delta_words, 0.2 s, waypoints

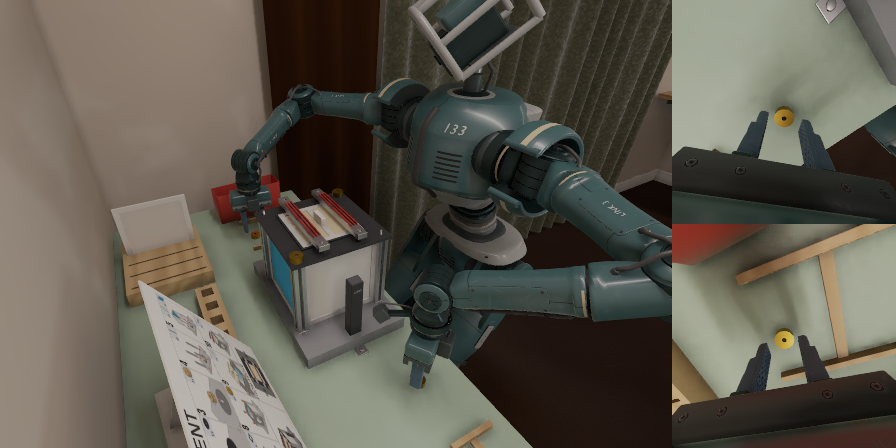R -248 617 951, -1 100 0, 92 1 38, 36. L 157 621 453, -1 100 0, 47 1 88, 40. Base. Camera 626, 0 54 84, 100 0 0

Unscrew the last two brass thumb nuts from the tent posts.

R up 56 away 1 cw 15 open 1 L right 1 up 53 cw 13 close 4 B500500500
